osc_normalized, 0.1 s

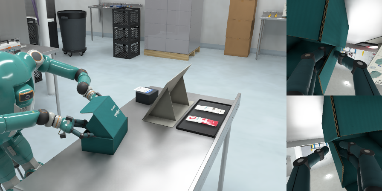R 581 -163 109, 87 31 -38, -28 95 13, 24, tips 0 -21 145, 12 20 146, -12 20 146. L 600 74 106, 84 -40 -37, 37 92 -15, 0, tips 0 6 144, 12 -9 147, -12 -9 147. Base. Camera 1084 -1325 797, -20 91 -37, 98 22 1

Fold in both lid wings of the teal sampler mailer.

[-0.065, -0.008, 0.027, 0.011, 0.006, 0.035, 0.62, 0.000, 0.000, 0.000, 0.000, 0.000, 0.000, 0.000, 0.000, 0.000, 0.000, 0.000, 0.000, 0.000, 0.000, 0.000, 1.00, 0.000, 0.000, 0.000, 0.000, 0.000, 0.000, 0.000, 0.000, 0.000, 0.000, 0.000, 0.000]
